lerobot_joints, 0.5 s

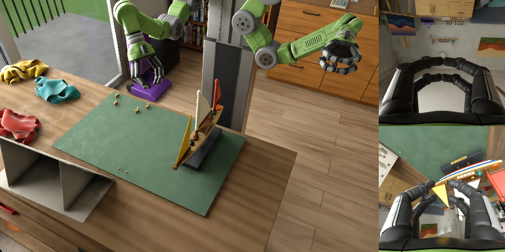R joints 3 -28 83 73 159 139 -12, 489 -91 283, 26 50 -83, -88 48 1, 25, tips 18 -21 147, 18 21 147, -18 21 147, -18 -21 147. L joints 88 -30 60 102 121 -111 -101, 341 482 440, 100 1 -8, -1 100 0, 0, tips 18 8 130, 18 -5 130, -18 -7 130, -18 6 130. Torso joints 767. Base. Camera 1239 441 935, -65 -32 -69, -46 89 1
{"right_j1.pos": 3.0, "right_j2.pos": -28.2, "right_j3.pos": 82.6, "right_j4.pos": 72.9, "right_j5.pos": 159.3, "right_j6.pos": 138.8, "right_j7.pos": -12.0, "right_grip.pos": 20, "right_thumb_x.pos": 18.1, "right_thumb_y.pos": -20.6, "right_thumb_z.pos": 146.7, "right_index_x.pos": 18.4, "right_index_y.pos": 20.9, "right_index_z.pos": 147.0, "right_middle_x.pos": -18.4, "right_middle_y.pos": 20.7, "right_middle_z.pos": 146.6, "right_ring_x.pos": -18.4, "right_ring_y.pos": -20.7, "right_ring_z.pos": 146.7, "left_j1.pos": 87.9, "left_j2.pos": -29.6, "left_j3.pos": 60.0, "left_j4.pos": 102.4, "left_j5.pos": 121.0, "left_j6.pos": -111.3, "left_j7.pos": -100.7, "left_grip.pos": 0, "left_thumb_x.pos": 18.2, "left_thumb_y.pos": 8.4, "left_thumb_z.pos": 129.9, "left_index_x.pos": 18.4, "left_index_y.pos": -4.5, "left_index_z.pos": 130.2, "left_middle_x.pos": -18.4, "left_middle_y.pos": -6.5, "left_middle_z.pos": 129.7, "left_ring_x.pos": -18.4, "left_ring_y.pos": 6.4, "left_ring_z.pos": 129.7, "t1.pos": 766.8, "forward.pos": 0.0, "left.pos": 0.0, "turn_left.pos": 0.0}

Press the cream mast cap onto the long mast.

{"right_j1.pos": 10.1, "right_j2.pos": -26.1, "right_j3.pos": 83.0, "right_j4.pos": 61.2, "right_j5.pos": 158.6, "right_j6.pos": 143.9, "right_j7.pos": -36.1, "right_grip.pos": 20, "right_thumb_x.pos": 18.1, "right_thumb_y.pos": -21.3, "right_thumb_z.pos": 146.6, "right_index_x.pos": 18.4, "right_index_y.pos": 20.9, "right_index_z.pos": 147.0, "right_middle_x.pos": -18.4, "right_middle_y.pos": 20.4, "right_middle_z.pos": 146.8, "right_ring_x.pos": -18.4, "right_ring_y.pos": -20.5, "right_ring_z.pos": 147.0, "left_j1.pos": 87.9, "left_j2.pos": -29.6, "left_j3.pos": 60.1, "left_j4.pos": 102.4, "left_j5.pos": 121.0, "left_j6.pos": -111.3, "left_j7.pos": -100.6, "left_grip.pos": 0, "left_thumb_x.pos": 18.2, "left_thumb_y.pos": 6.6, "left_thumb_z.pos": 129.1, "left_index_x.pos": 18.4, "left_index_y.pos": -2.4, "left_index_z.pos": 129.1, "left_middle_x.pos": -18.4, "left_middle_y.pos": -5.4, "left_middle_z.pos": 129.1, "left_ring_x.pos": -18.4, "left_ring_y.pos": 3.8, "left_ring_z.pos": 128.6, "t1.pos": 766.5, "forward.pos": 0.0, "left.pos": -0.1, "turn_left.pos": 0.0}
